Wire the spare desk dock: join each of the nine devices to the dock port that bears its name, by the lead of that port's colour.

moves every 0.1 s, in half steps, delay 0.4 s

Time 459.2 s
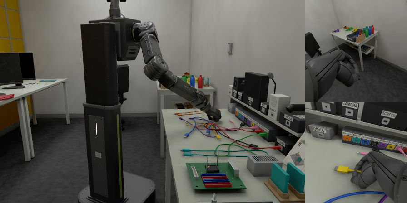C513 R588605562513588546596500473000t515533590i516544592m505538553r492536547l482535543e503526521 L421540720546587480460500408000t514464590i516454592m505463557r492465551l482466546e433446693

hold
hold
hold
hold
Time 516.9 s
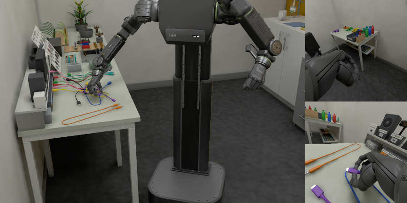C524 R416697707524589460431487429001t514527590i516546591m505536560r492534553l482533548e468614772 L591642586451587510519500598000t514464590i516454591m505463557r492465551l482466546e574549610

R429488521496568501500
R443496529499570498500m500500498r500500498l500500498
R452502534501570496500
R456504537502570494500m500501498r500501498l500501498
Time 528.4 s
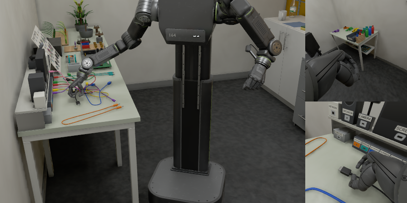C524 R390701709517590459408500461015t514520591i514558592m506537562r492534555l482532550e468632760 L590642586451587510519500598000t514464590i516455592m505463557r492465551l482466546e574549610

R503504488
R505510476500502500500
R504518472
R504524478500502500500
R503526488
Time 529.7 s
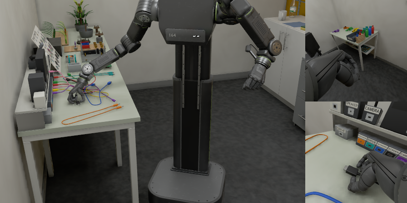C524 R391708704517590459407500462019t514517591i514561592m506537562r492534555l482532550e467636755 L591642586451587510519500598000t514464590i516455592m505463557r492465551l482466546e574549610

R501500502
Ri500501500
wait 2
R502500501t501505500i501495500
R504500499
Ri500495500
R502496501i500495500
R502486501500502500500t500502500i501495500
R499474502500506500500t500502500i501495500
R496472507500516500500t500501500i500499500
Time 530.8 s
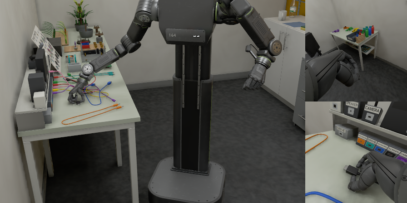C524 R391708704517590459407500462013t515521591i515557592m506537562r492534555l482532550e467636755 L590642586451587510519500598000t514464590i516455592m505463557r492465551l482466546e574549610

R490476512498528499500t500509496i501491495m500500499r500500499l501500499
R483480516498542499500t502518490i504483488m500500497r500500497l501500498
R478480517498554501500t503524485i505478483
R476478518498560501500t503524486m500500497l501500498
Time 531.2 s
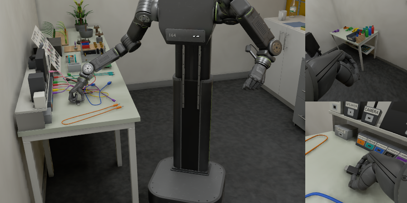C524 R391705704515590459406501466009t515522591i515553592m506537562r492534555l482532550e467634757 L590642586451587510519500598000t514464590i516455592m505463557r492465551l482466546e574549610

R475478520498564501500t503525485i506476482m500500497r500500498l501500498
R475480522498566501500r500500498
R475480522498568501500m500500497r500500498l500500498
R475482522498568501500
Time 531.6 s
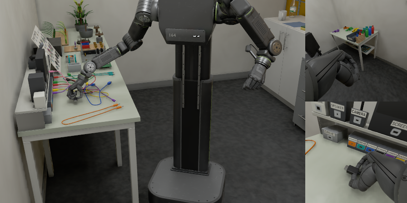C524 R387702707505589456400500490008t515524590i515552592m506537560r492534553l483533548e473637757 L590642586451587510519500598000t514464590i516455592m505463557r492465551l482466546e574549610

R473484519499568502500m500500498r500500498l500500498
R473490519502568501500m500500498r500500498
R473494519504568499500
R472498519506568500500
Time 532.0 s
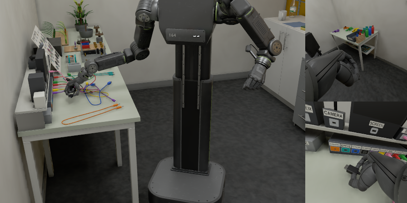C524 R382698710486589456405500530007t516525591i515552592m506537556r492533551l483533546e482650742 L591642586451587510519500598000t514464590i516455592m505463557r492465551l482466546e574549610

R470500518506566500500t501524484m500501498r500501499l500501499
R468500516507566498500
R468502516507564498500
R465512513507558498500
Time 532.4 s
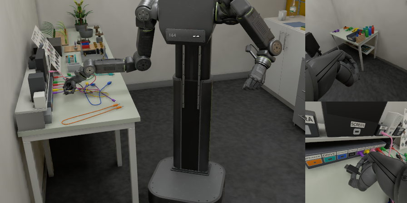C524 R376696714469589466425499566007t516525591i515552592m506537554r492533549l482533544e482657722 L591642586451587510519500598000t514464590i516455592m505463557r492465551l482466546e574549610

R464522510505548497500r499501499l500501499
R467528507503534497500
R474528505502520499500
R484520504502510501500
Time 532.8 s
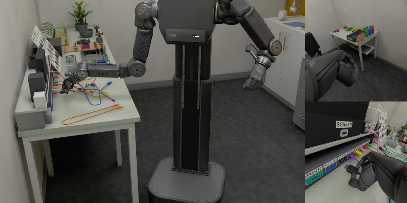C524 R369697718459590486461496592008t516525591i515552592m506538552r492534548l482534544e472657706 L591642586451587510519500598000t514464590i516455592m505463557r492465551l482466546e574549610

R493510502
R499504502500502500500r500501499l500501500
R502500501
hold
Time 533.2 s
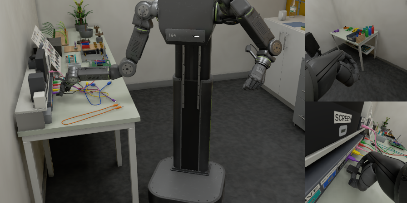C524 R363702719458591494476495597008t516525591i515552592m506538552r491535547l482535543e463653701 L590642586451587510519500598000t514464590i516455592m505463557r492465551l482466546e574549610

hold
R499498502495498503500
R499498502492496506500
R500498500492496506500
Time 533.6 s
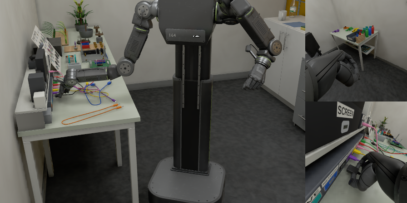C524 R363703719458591495477495597008t516525591i515552592m506538552r491536547l482535543e462653701 L590642586451587510519500598000t514464590i516455592m505463557r492465551l482466546e574549610

R500498500494496507500
R501498498494496505500
hold
R502498501
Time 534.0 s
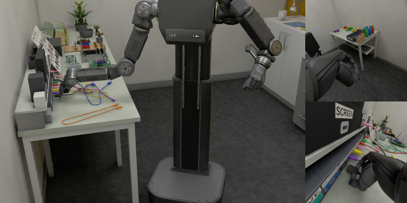C524 R363703719456589491475497597008t516525591i515552592m506538552r491536547l482535543e463654701 L590642586451587510519500598000t514464590i516455592m505463557r492465551l482466546e574549610

hold
hold
hold
R499498502502502499500
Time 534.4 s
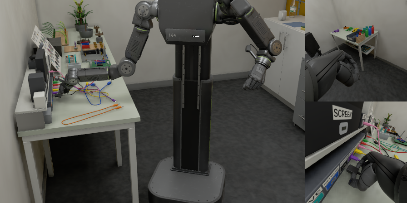C524 R362703719455588488473499596008t516525591i515552592m506538552r491536547l482535543e464654702 L590642586451587510519500598000t514464590i516455592m505463557r492465551l482466546e574549610

R498498501
hold
R496498499
R496498499t500524483i506475481 Li500501499
R496496499
R496496501
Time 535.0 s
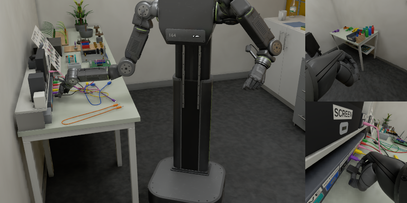C524 R362703719455589490474498597008t516525591i515552592m506538552r491536547l482535543e463654702 L590642586451587510519500598000t514464590i516455592m505463557r492465551l482466546e574549610

R494498500 Li500502499
R492498500
hold
Rt503523485i506474479
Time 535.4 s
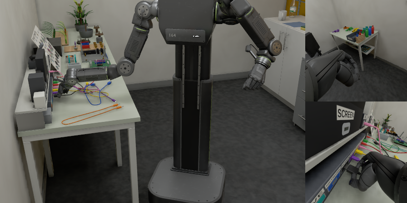C524 R361702719455589490474498597008t515525591i515553592m506538552r491536547l482535543e462653701 L590642586451587510519500598000t514464590i516454592m505463557r492465551l482466546e574549610

hold
hold
hold
hold
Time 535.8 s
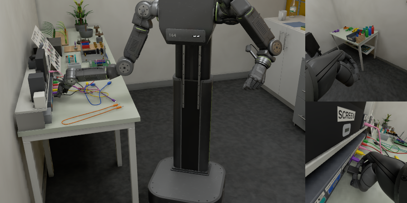C524 R360702719455589490475498597007t512526590i515554593m506538552r491536547l482535543e461653701 L591642586451587510519500598000t514464590i516454592m505463557r492465551l482466546e574549610

R502500499
R507500498500502500500
R509500498500508500500
R508498500499514498500
R506496502499514498500
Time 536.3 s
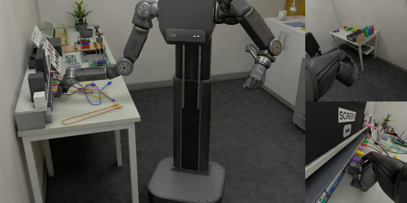C524 R360702719455589490475498597007t511526590i515554593m506538552r491536547l482535543e461653701 L591642586451587510519500598000t514464590i516454592m505463557r492465551l482466546e574549610

R504496501499512498500t506522486
R504496501500508500500
R504498501500506500500
hold
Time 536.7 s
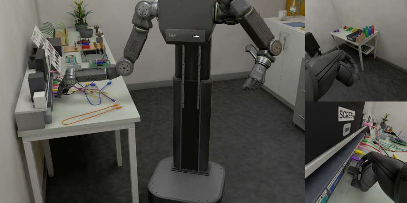C524 R361702718455589492480499598007t511526590i515554593m506538552r491536547l482535543e461652700 L590642586451587510519500598000t514464590i516454592m505463557r492465551l482466546e574549610

hold
hold
R501498502499504504500
R499498502496508505500
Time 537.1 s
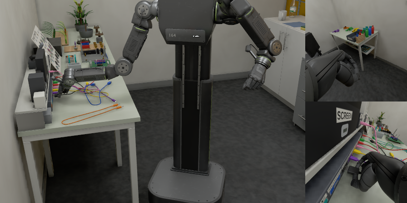C524 R361702719455589494485499599007t511526590i515553593m506538552r491536547l482535543e460652699 L590642586451587510519500598000t514464590i516454592m505463557r492465551l482466546e574549610

R499498502496510505500
R498496499
R496498499t507522486i506474478
R494498498
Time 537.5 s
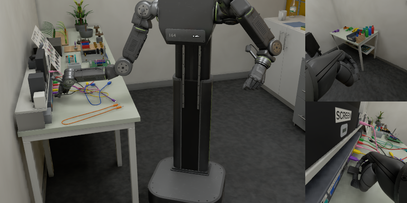C524 R361702719454588494487500599007t511526590i515553593m506538552r491536547l482535543e460652698 L590642586451587510519500598000t514464590i516454592m505463557r492465551l482466546e574549610

R492498498
R493496496
hold
R494498498
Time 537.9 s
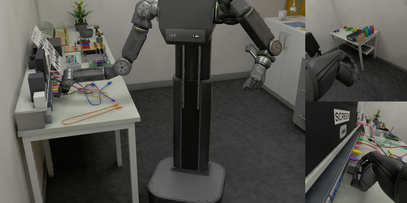C524 R361702718453588495490500600007t512526591i515553593m506538552r491536547l482535543e459651698 L591642586451587510519500598000t514464590i516454592m505463557r492465551l482466546e574549610

hold
Rt504524485i506475480
hold
hold
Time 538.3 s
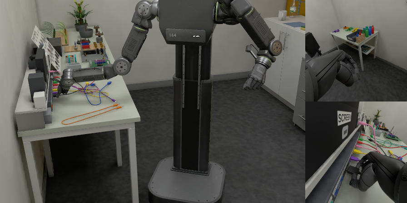C524 R360702718453588495490500600008t514525591i515553592m506538552r491536547l482535543e458651697 L591642586451587510519500598000t514464590i516454592m505463557r492465551l482466546e574549610

hold
hold
hold
hold
